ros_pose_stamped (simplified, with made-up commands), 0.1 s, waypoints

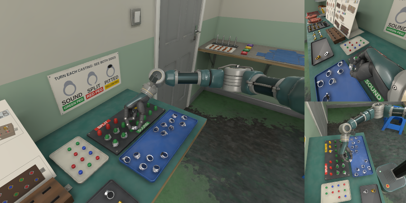R 605 -146 93, -33 54 -77, 88 47 -5, 11, tips 15 28 125, 15 64 126, 6 44 72, -10 40 64, -22 39 58. Base. Camera 322 292 550, 35 -76 -55, -90 -43 1
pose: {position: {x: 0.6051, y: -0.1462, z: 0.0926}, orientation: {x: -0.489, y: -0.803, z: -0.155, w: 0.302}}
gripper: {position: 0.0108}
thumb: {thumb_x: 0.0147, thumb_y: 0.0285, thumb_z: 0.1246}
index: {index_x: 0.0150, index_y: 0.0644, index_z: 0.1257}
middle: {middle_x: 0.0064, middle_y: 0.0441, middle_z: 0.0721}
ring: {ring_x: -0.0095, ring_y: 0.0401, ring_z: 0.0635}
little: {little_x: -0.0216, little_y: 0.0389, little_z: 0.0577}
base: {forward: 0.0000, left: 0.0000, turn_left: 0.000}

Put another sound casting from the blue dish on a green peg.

pose: {position: {x: 0.6675, y: -0.1795, z: 0.0724}, orientation: {x: -0.445, y: -0.895, z: -0.022, w: 0.040}}
gripper: {position: 0.0000}
thumb: {thumb_x: 0.0149, thumb_y: 0.0315, thumb_z: 0.1239}
index: {index_x: 0.0152, index_y: 0.0617, index_z: 0.1251}
middle: {middle_x: 0.0062, middle_y: 0.0441, middle_z: 0.0724}
ring: {ring_x: -0.0096, ring_y: 0.0401, ring_z: 0.0634}
little: {little_x: -0.0214, little_y: 0.0389, little_z: 0.0577}
base: {forward: -0.0001, left: 0.0001, turn_left: 0.000}
